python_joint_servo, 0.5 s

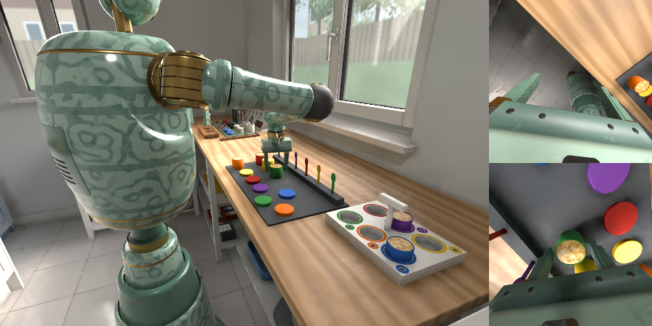R joints 81 36 -97 94 104 -90 41, 476 -176 47, 0 1 -100, -72 69 0, 66. L joints 77 52 -66 104 126 -126 93, 469 279 187, 0 0 -100, 0 -100 0, 110. Torso joints 372. Base. Camera -270 -686 419, 69 63 -36, 66 -75 -4
right.servo_j([1.419, 0.637, -1.693, 1.646, 1.811, -1.568, 0.709])
right.gripper.move(0.066)
left.servo_j([1.343, 0.910, -1.159, 1.811, 2.192, -2.201, 1.623])
left.gripper.move(0.110)
torso.move(0.372)
base.move(0.000, 0.000, 0.000)

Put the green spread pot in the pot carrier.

right.servo_j([1.420, 0.639, -1.693, 1.648, 1.812, -1.569, 0.709])
right.gripper.move(0.047)
